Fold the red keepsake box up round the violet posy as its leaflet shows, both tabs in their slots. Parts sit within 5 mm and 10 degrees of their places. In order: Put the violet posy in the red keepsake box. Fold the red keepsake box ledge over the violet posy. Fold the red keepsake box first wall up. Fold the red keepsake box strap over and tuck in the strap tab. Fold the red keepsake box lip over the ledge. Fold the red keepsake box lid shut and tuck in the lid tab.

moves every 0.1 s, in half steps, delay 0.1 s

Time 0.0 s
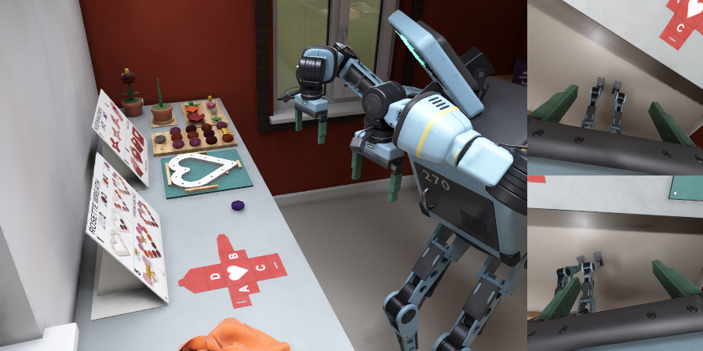C529 R538653579500600500448500586110e568610648 L566640476500600500448500585110e618605423

hold
R500494500 L500494500e496504500
R500478500e508472502 L502478502e490506502
R502460500498500502500e514448502 L502458502498500502500e488498504
R502448502e518432502 L502446500e492484508
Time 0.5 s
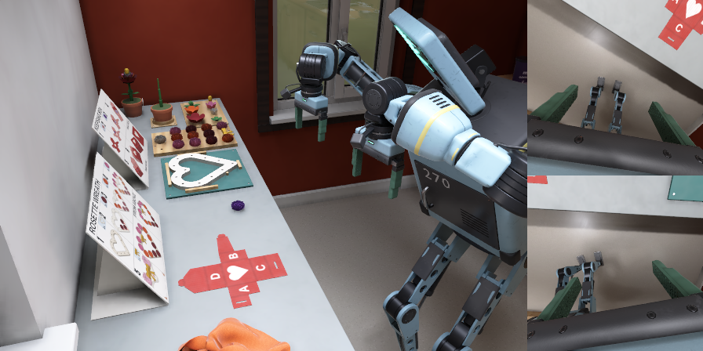C529 R538651579500600500448500586110e569608648 L566638476500600500448500585110e617605423

R502444502500500502500e516428500 L502442500e498472512
R500450500e512434498 L502450500500500500500e502470512
R500458498e510442498 L500460502e504472510
R500466500e510446500 L498468500e506474510
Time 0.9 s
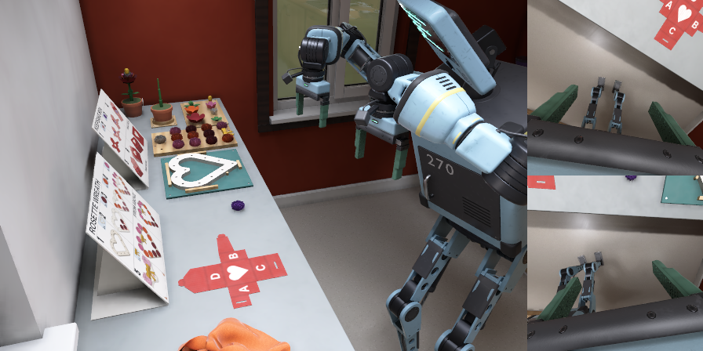C529 R538638579499600499448500586110e573593648 L567625476499600499448500585110e616600425

R500468500e508444500 L498468500e508474512
R498476498500500498500e506438496 L498478498e510478512
R496494498e502454494 L496498498502500498500e506494508
R498506498502500498500e498484496 Le500508502
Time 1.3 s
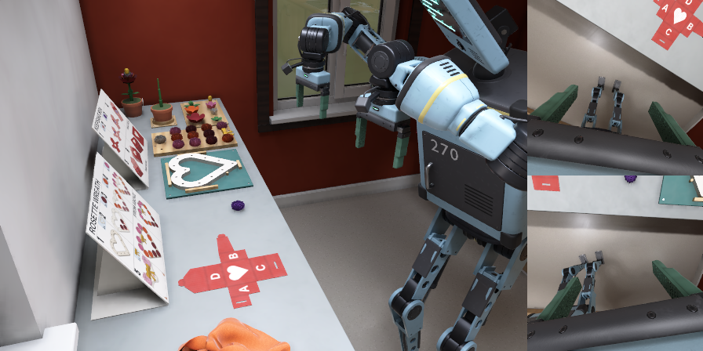C529 R538632579500600499448500586110e574580647 L566619476499600499448500585110e618594428

L498508498
hold
hold
hold
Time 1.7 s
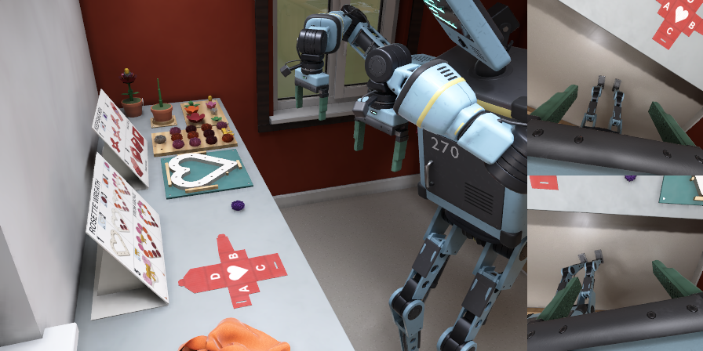C529 R538633579500600500448500586110e574578646 L566621476500600500448500585110e618595428

R498500500
R498504502498500500500
R498508506
R498512510496500498500
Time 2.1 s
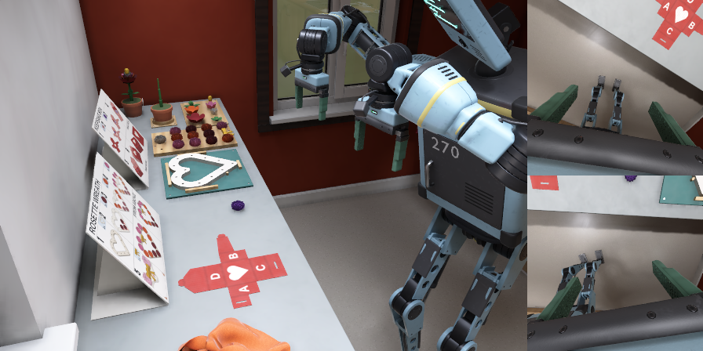C529 R538634579500600500448501586110e574579647 L566621476500600500448500585110e618595428

R498518512496498496500e502522514
R498524512494498496500e502528516
R498528510494496496500e500536518
R500534508492494496500e498546520
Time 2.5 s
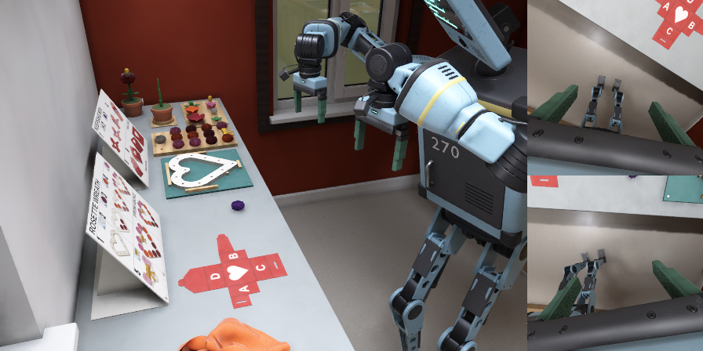C529 R537638581503600496447505585110e574584650 L566620476500600500448500585110e618595428

R502540506492494496500e496554518
R502544500490492494500e494558516
R506552492490488492500e488562510
R508552484490484494500e484570506
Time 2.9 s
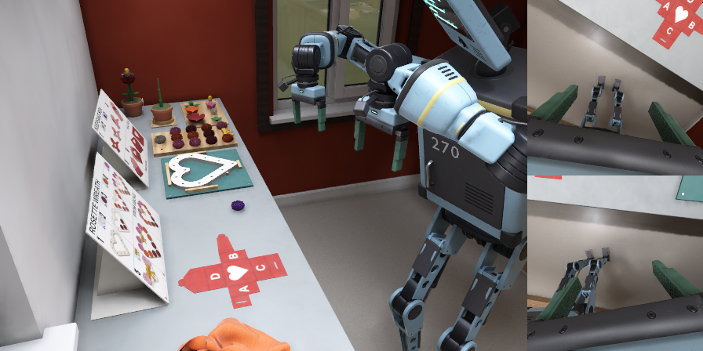C529 R538647582508599489443513581110e573596654 L566621476500600500448500585110e618595428

R511554474490480496500e478570497
R513554464490476494500e472572491
R517554456490474494500e468572481
R519550446490472496500e465568475
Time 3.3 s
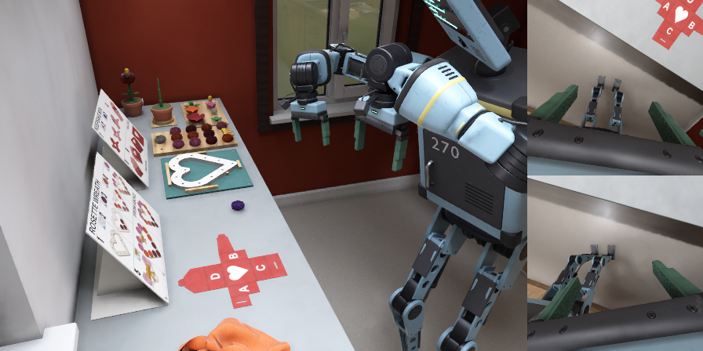C529 R540659575514598483431522569110e569611653 L566620476500600500448500585110e618595428

R524548437492466498500e459562465 L500502500
R526540431492462502500e457552457
R530542431494462502500e455548449
R530532429494460504500e453536441
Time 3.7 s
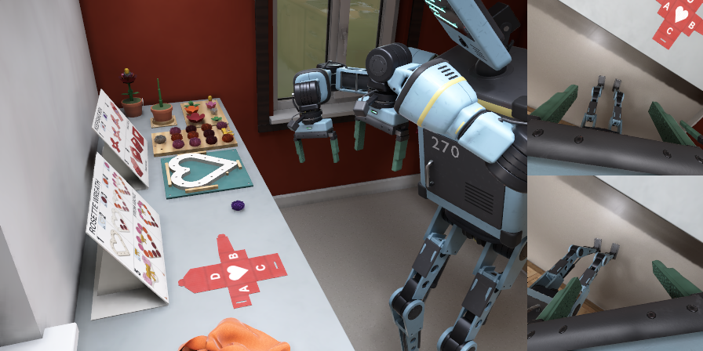C529 R546669561519596481416526548110e560624646 L566621476500600500448500585110e618595428

R532526431496458506500e452528439
R532522433498458510500e454520435
R532520439500458512500e456512433
R533516443500460512500e460502433
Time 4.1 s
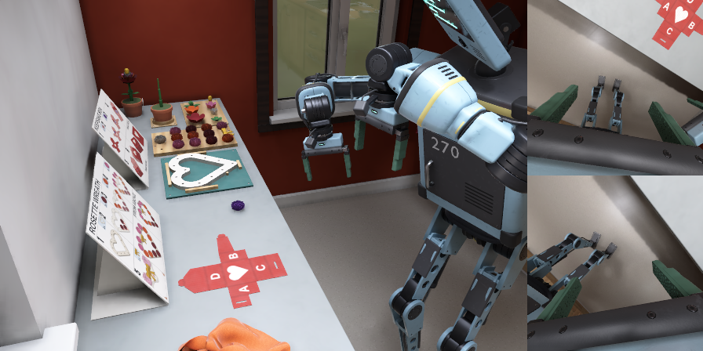C529 R552674547519597486404521519110e550631633 L566620476500600500448500585110e618595428

R529514451502462512500e464496435
R525510457502462514500e466488437
R523510465504464514500e471486441
R519508470504468514500e477484447
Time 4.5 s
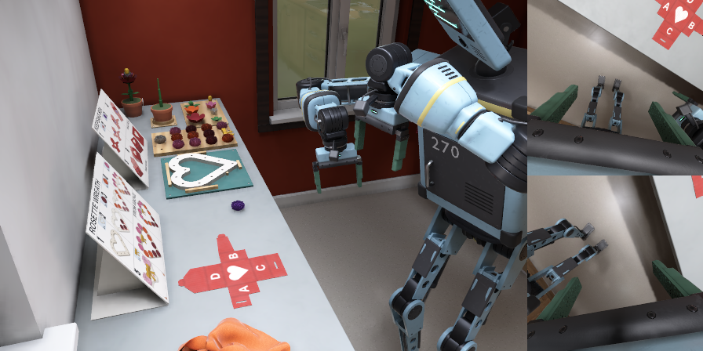C529 R558678537512599493401512490110e541630619 L566621476500600500448500585110e618595428

R513504476504472512500e481480452
R512506482504476512500e485482458
R510506486504480510500e487484464
R506502490504484508500e491484472
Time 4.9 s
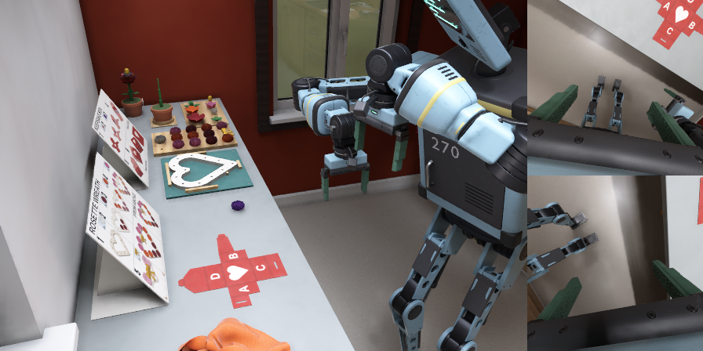C529 R561679532504600498404503471110e537627608 L566620476500600500448500585110e618595428

R504502494502490506500e496490480
R502500496502494504500
R500502498500496502500
hold
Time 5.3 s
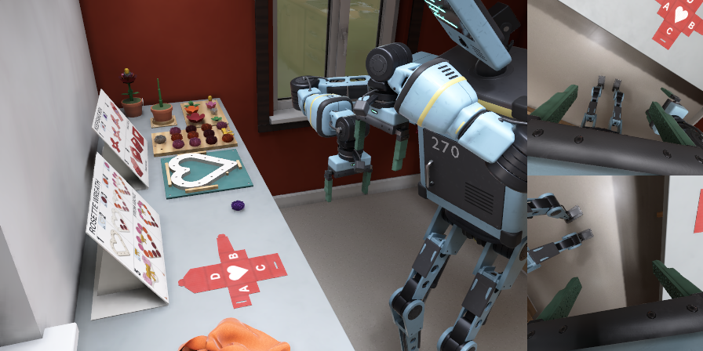C529 R562679531500600500407500464110e535624603 L566620476500600500448500585110e618595428

R500500500500500500500
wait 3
L500500504502500500500
L500502508506500500500
L500504514508498500500e504500496
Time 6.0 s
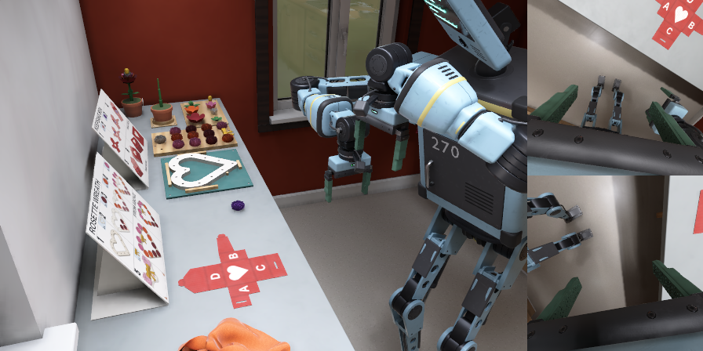C529 R562679531500600500407500463110e535625603 L566620476500600501448499585110e618595428

L502506518512498500500e502500496
L503506526516496500500e504504494
L505506530520496500500e504508492
L505504536524494497500e506506492
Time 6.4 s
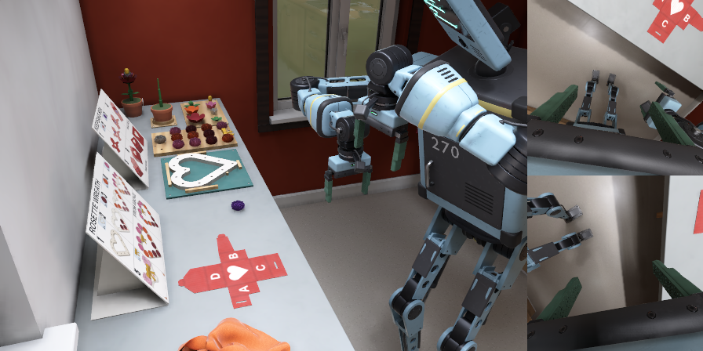C529 R562679531500600500407500463110e535625603 L566622480500600510446492584110e618596427

L507504542528492497500e506508490
L507500548530492497500e508508488
L509498552534490495500e508512486
L511492554538488491500e510512486
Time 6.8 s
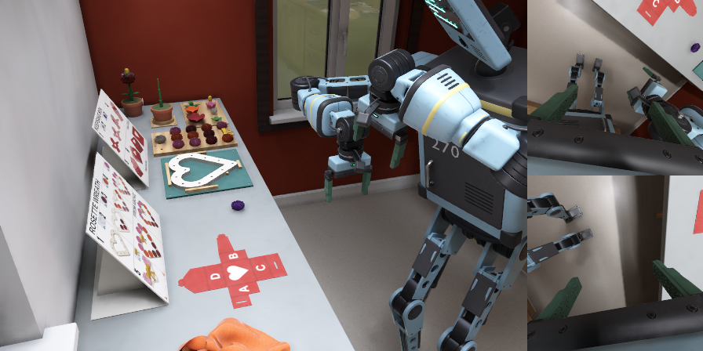C529 R562679531500600500407500463110e535625603 L568622489501596529442477578110e620597425

L513486556542484489500e510512486
L513480560544482487500e512512484
L513476560546480483500e512516484
L513466558549478479500e512516484
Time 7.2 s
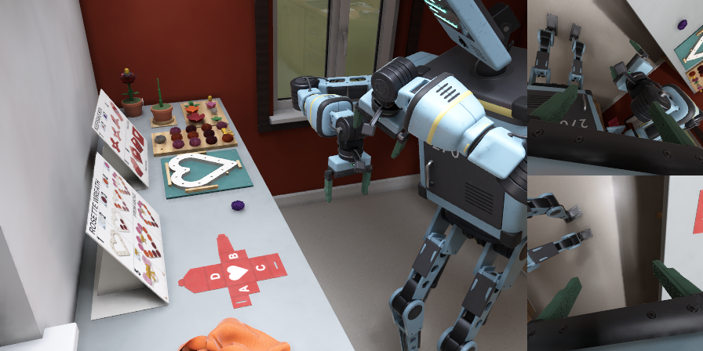C529 R562679531500600500407500463110e535625603 L570619501503583556431461561110e622600422

L511456554551476477500e516516482
L507450546551474473500e514520482
L503442542553472467500e516516482
L495440532555470463500e517518480
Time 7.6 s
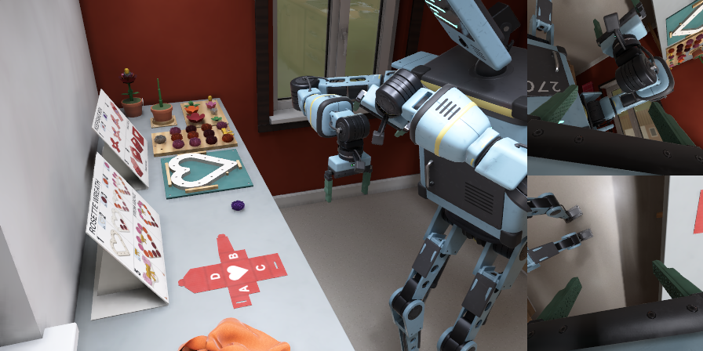C529 R562679531500600500407500463110e535625603 L573612512503561579417457536110e625603418

L489436522555468459500e519518480
L480436510557466453500e519520480
L470440499557466449500e520522482
L460446485555464447500e520522482
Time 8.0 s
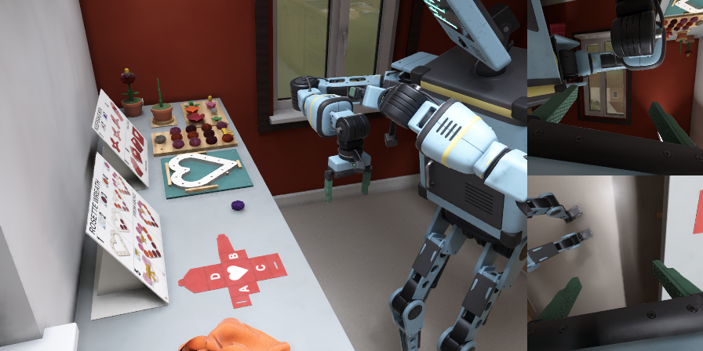C529 R562679530500600500407500463110e535625603 L571597518493520598402482497110e628606414

L453454473555464443500e522520481
L447470461554464439500e524522481
L443482449554462437500e524520481
L439500442552462435500
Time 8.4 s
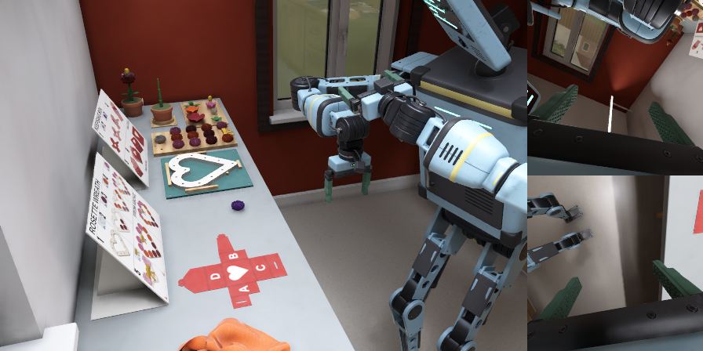C529 R562679531500600500407500463110e535625603 L561587513468489594409531473110e633610410

L436524434550462431500
L442538427548462431500
L450560425546460429500
L458578423544460429500e526516485
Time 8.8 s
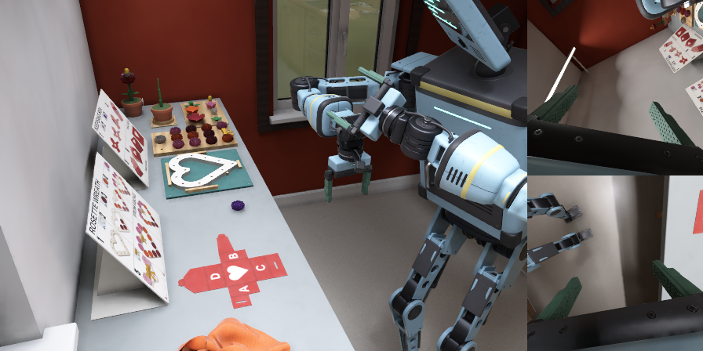C529 R562679530500600500407500463110e535625603 L548591499435482574447580473110e638614406

L470594425540460429500e524518487
L484608428536462429500e526516487
L500616432532462429500e526514489
L516622438530460431500e524512489
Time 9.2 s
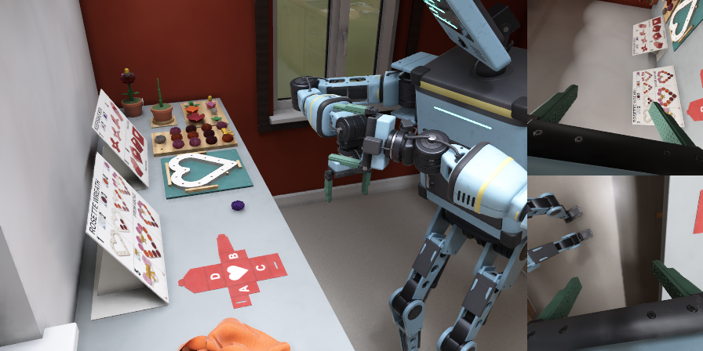C529 R562679531500600500407500463110e535625603 L541611483413505549503600494110e644618403

L533626441526460431500e524512489
L549624449522462433500e522512489
R500498500 L563616454518466436500e522508491
L573612458514466438500e522508491
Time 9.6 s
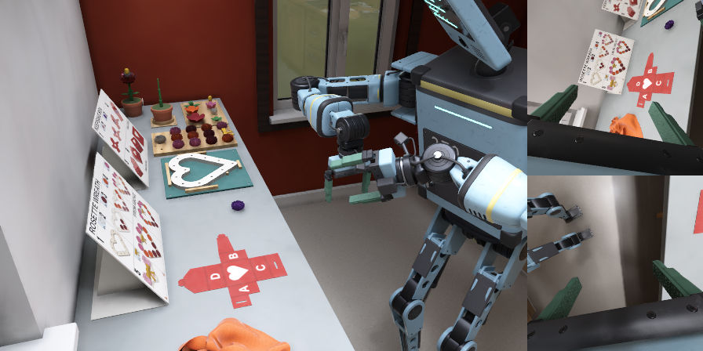C529 R562679531500600500407500463110e535625603 L546634472413538530545588518110e649621401

L581602464511468440500e520506494
L589594470509470442500e518508494
L593582474507474446500e520508494
L593568478503476448500e516506496
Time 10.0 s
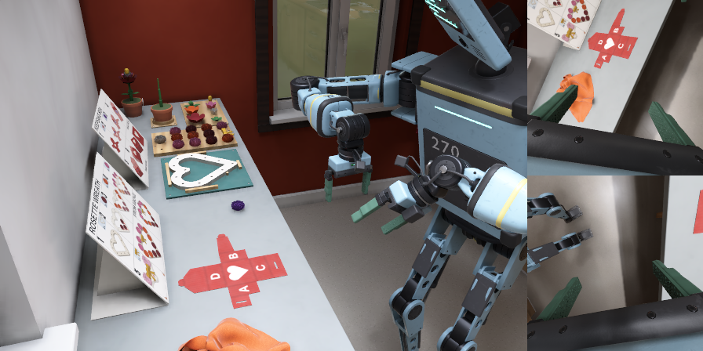C529 R562679531500600500407500463110e535625603 L565660462436576515573553543110e654623399

L592556480501478452500e514504498
L588548482499480456500e512504496
L584538484497484460500e512506496
L578528486497486464500
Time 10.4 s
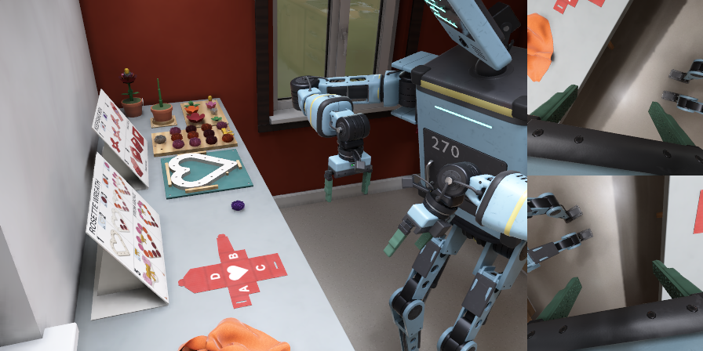C529 R562679531500600500407500463110e535625603 L586673458465593507578525557110e658625398

L568520488495488468500
L560518491495492472500
L550512493497494478500
L542508493498494482500
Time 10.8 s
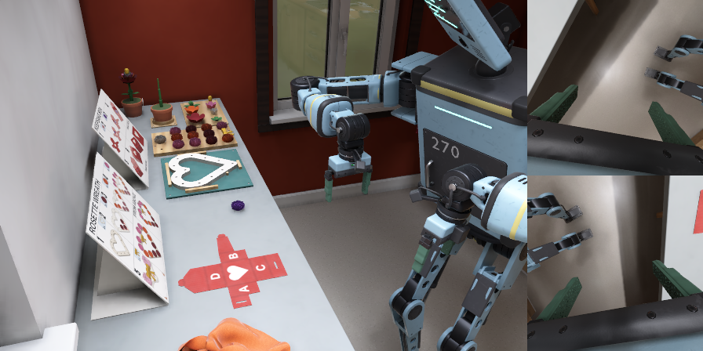C529 R562679531500600500407500463110e535625603 L601678455488599502577508563110e660625397

L532506493498494486500
L522504495498496490500
L512502498
L504500500
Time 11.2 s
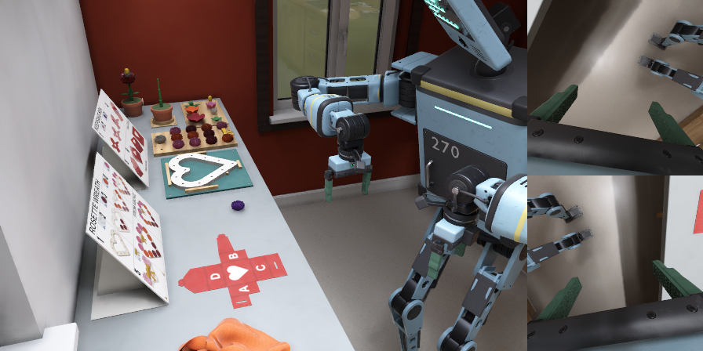C529 R562679531500600500407500463110e535625603 L609679454499600500575501566110e662625397

L500500500500500498500
L500500500
hold
hold
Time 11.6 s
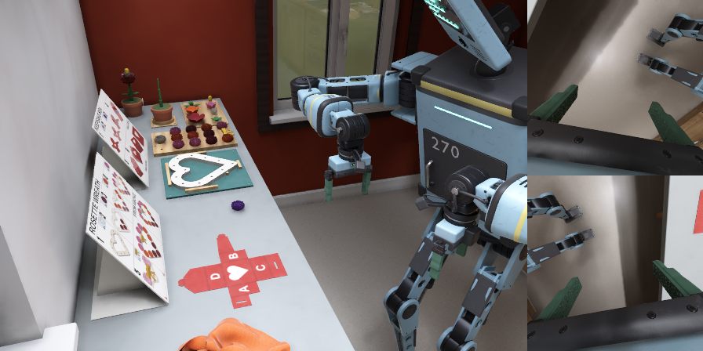C529 R562679531500600500407500463110e535625603 L609679454500600500575500566110e661625397

B505498498
B515494496
B526489493
B536485490
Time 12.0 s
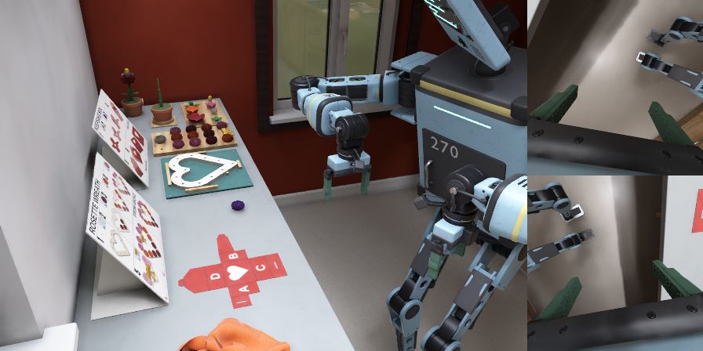C529 R561679531500600500407500464110e533625603 L607679454500600500575500566110e658625397

B545481488
B552478486
B557476485
B559475483
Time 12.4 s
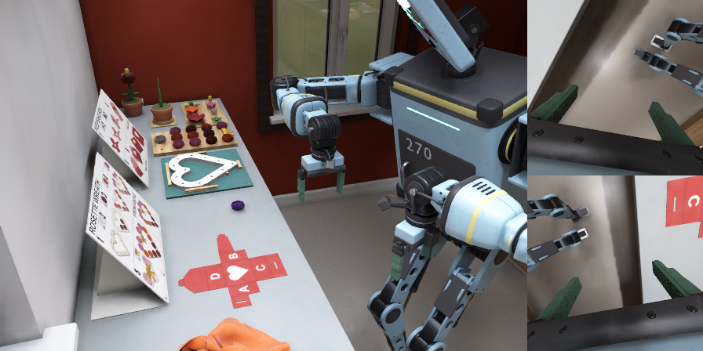C529 R540679531500600500406500467110e516625605 L584679452500600500577500563110e633625394

B561474483
B561475483
B558476484
B553477485
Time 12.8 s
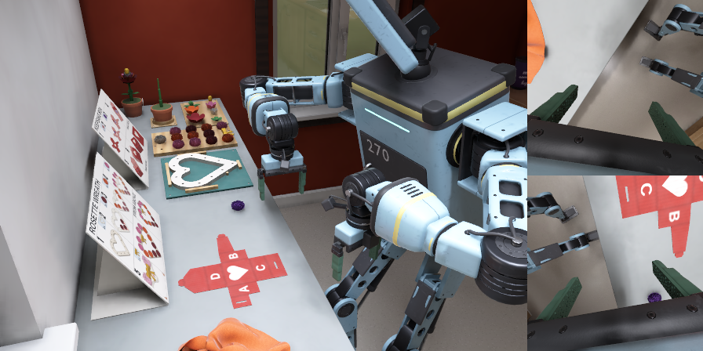C529 R515679533500600500404500471110e491625608 L555679452500600500580500560110e598625391

B547480487
B539484489
B530488492
B521491494
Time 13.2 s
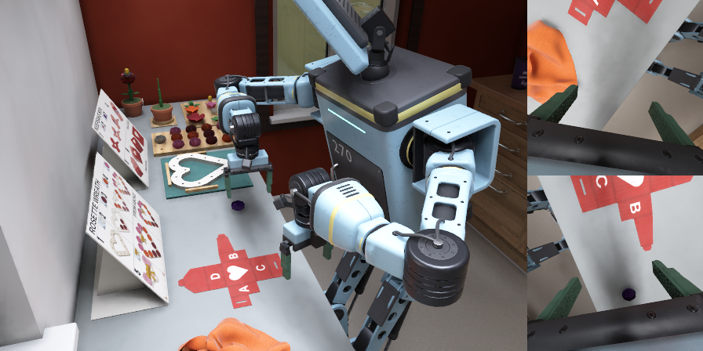C529 R488679536500600500403500476110e472625611 L525679454500600500583500556110e570625390

B510496497
hold
hold
hold
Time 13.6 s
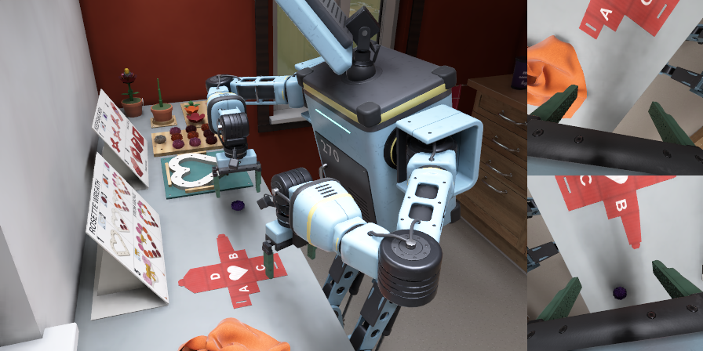C529 R482679537500600500403500477110e467625612 L518679454500600500584500555110e562625390

L498500500
hold
hold
hold
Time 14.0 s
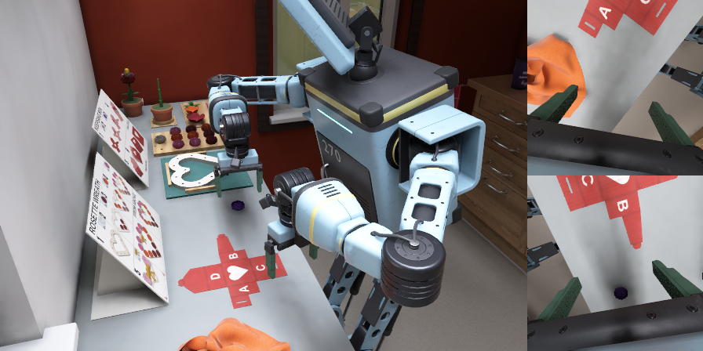C529 R483679537500600500403500477110e467625612 L519679454500600500583500555110e562625390

hold
E511503
E534509
E557515
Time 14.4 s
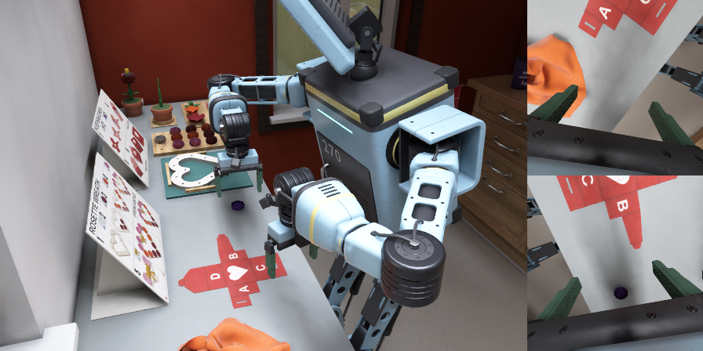C529 R483679537500600500403500477110e467625612 L519679454500600500583500555110e562625390

E565517
E550513
hold
hold
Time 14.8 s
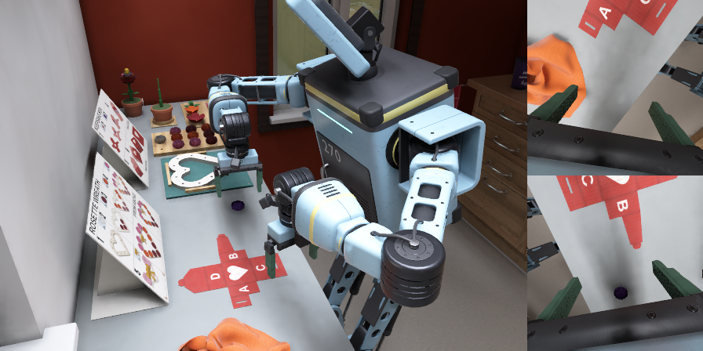C529 R483679537500600500403500477110e467625612 L519679454500600500583500555110e562625390

hold
hold
hold
hold
R495520540500498500466
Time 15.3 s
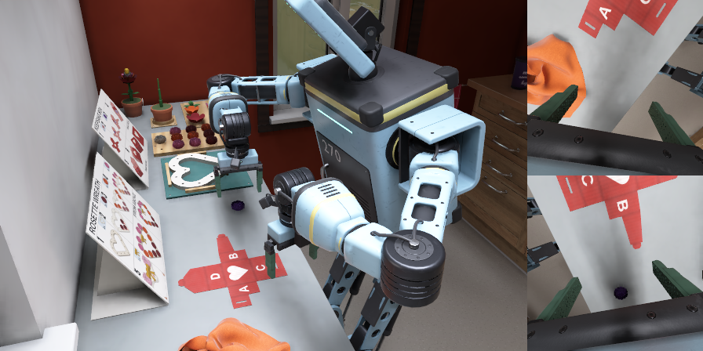C529 R483679537500600500403500477110e467625612 L519679454500600500583500555110e562625390

R492538582
R492546602500498500500
R490546600500496500500
R491552592
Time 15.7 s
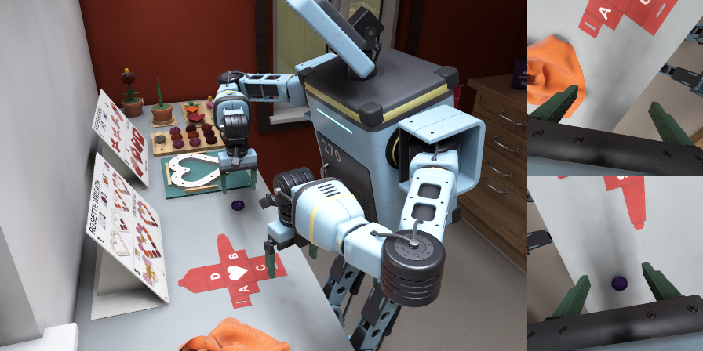C529 R482687553500600500403500475076e474626627 L519679454500600500584500555110e562625390

R492558586502498500500
R493568578
R492572564
R496548538
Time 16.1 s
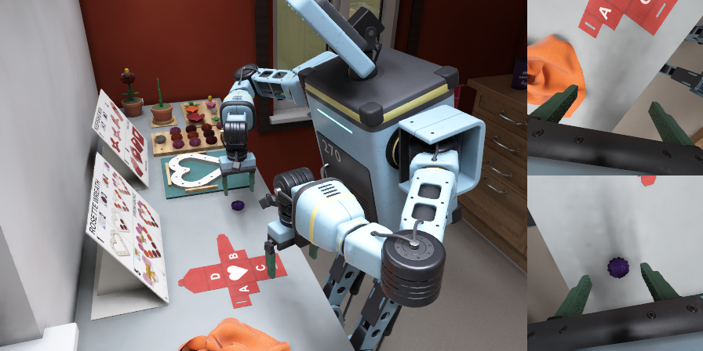C529 R480700570501600500403501474076e488626644 L519679454500600500583500555110e562625390

R499516512
hold
hold
hold
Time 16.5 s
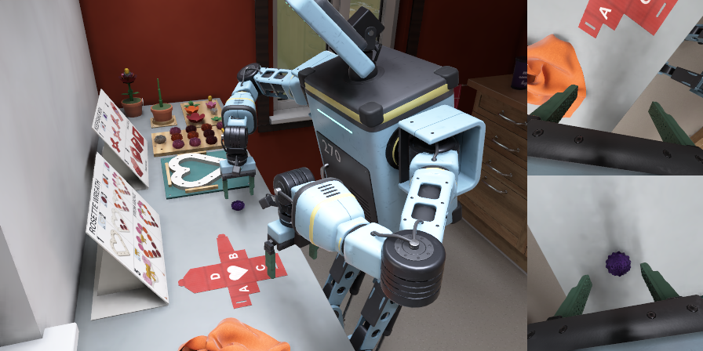C529 R480704573500600500403500474076e491627646 L519679454500600500583500555110e562625390

hold
R494520501
R490538503
R494540503
R498532500
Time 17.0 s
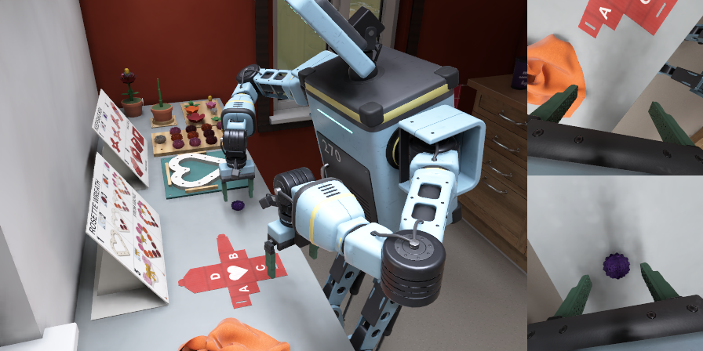C529 R479708574500600500403500474076e491628646 L519679454500600500583500555110e562625390

R500528500e493504493
R500526500
R500516500
hold
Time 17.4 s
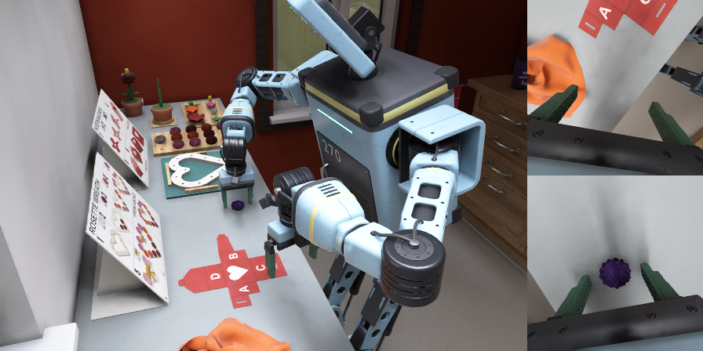C529 R478715574500600500403500474076e489630644 L519679454500600500583500555110e562625390

hold
R500498500500500500464
hold
hold
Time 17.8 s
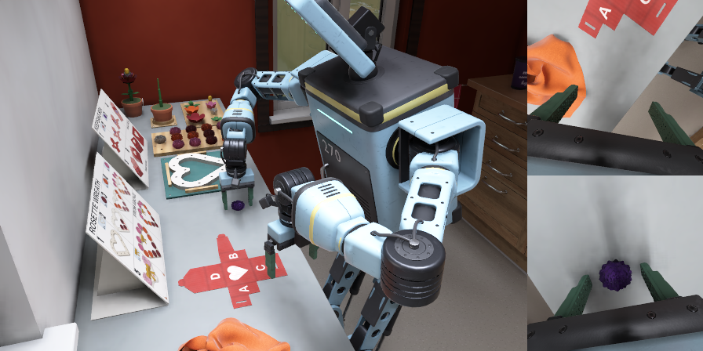C529 R479716574500600500403500474069e489630644 L519679454500600500583500555110e562625390

hold
hold
hold
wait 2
R500478486 L471526503500508500460
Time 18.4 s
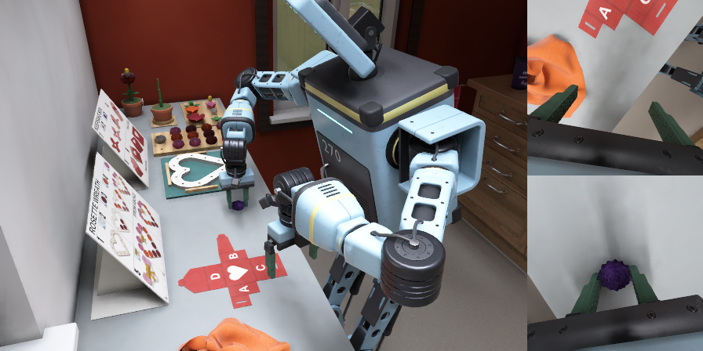C529 R478715574500600500403500474044e489630644 L519679454500600500583500555110e562625390

R502458468 L441554507500518500460
R502458446 L428566510500522500460
R504466428 L429566508500522502500
R505476410 L429564508500522502500
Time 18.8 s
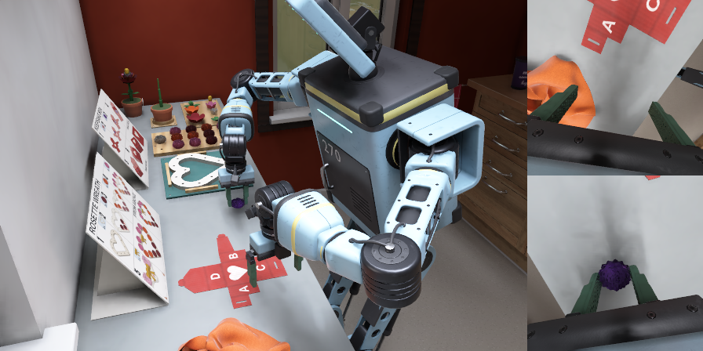C529 R479708565500600500403500474044e486630641 L507690456501600500590499544104e556630394

R506484398e438522410 L429564508500522502467
R506488394e441520400 L428564510500522502500
R507488392e450520395 L435560508500520502500
R507492390498500500500e460520393 L459538505500512502500
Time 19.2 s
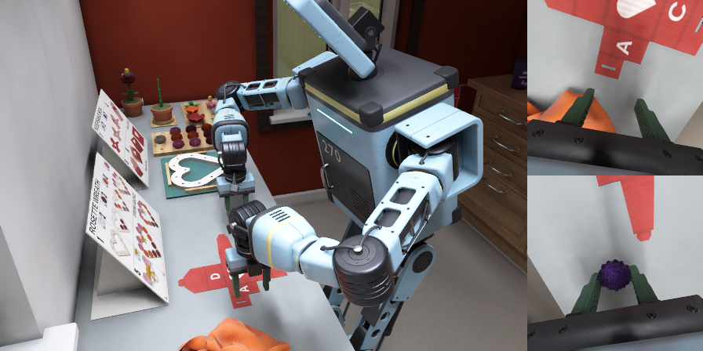C529 R480705544500600501403501474044e473635622 L492704458501600500596499529063e546636402

R509498392e470520394
R508506394e478520393 L498500500
R508512394
R506514394
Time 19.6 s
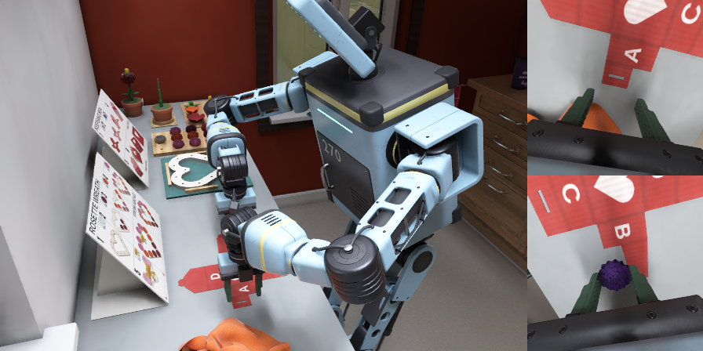C529 R482705521500600501403501474044e466639599 L489707458500600500597500526063e543638405

R507514392
R506514394
R506512402
R503508440
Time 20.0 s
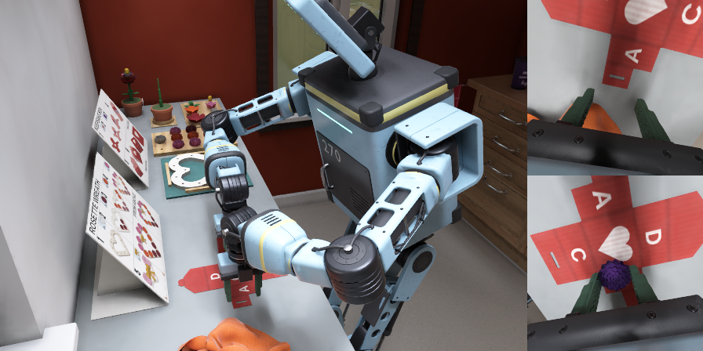C529 R483708498500600501403501474044e466644575 L489707458500600500597500526063e543638405

R500504480
hold
R500500502
R500502500
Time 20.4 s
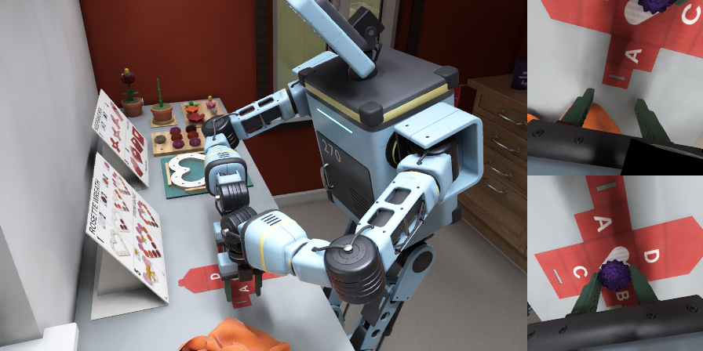C529 R483709493500600500403500474044e468645568 L489707458500600500597500526063e543638405

R500516500 L500500498
R500530500
R502530500
R500522500
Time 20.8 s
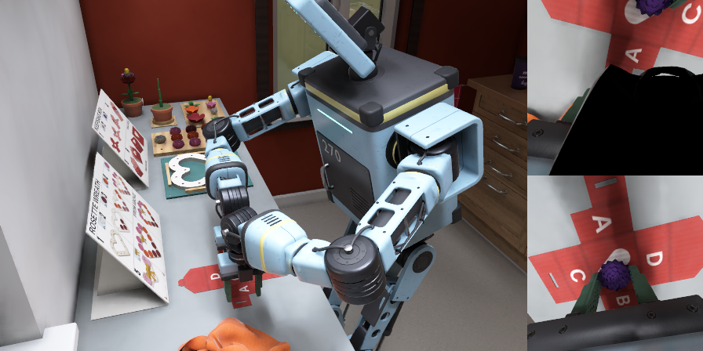C529 R483713492500600500403500474044e468646568 L489707458500600500597500526063e543638405

R500514500e500500498
R500510500
hold
R500504500
